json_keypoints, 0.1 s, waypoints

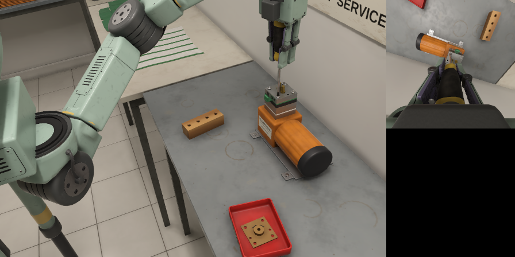R 756 48 271, 1 1 -100, -33 94 0, 24. Base. Camera 375 -552 665, 19 74 -64, 93 -34 -11
{"arm": {"points": [754.6, 47.3, 391.2, 763.3, 27.5, 271.1, 748.8, 69.2, 271.3]}, "base": [0.0, 0.0, 0.000]}

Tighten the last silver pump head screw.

{"arm": {"points": [755.2, 47.4, 387.4, 759.3, 38.8, 267.4, 752.7, 57.7, 267.5]}, "base": [0.3, 0.3, 0.000]}
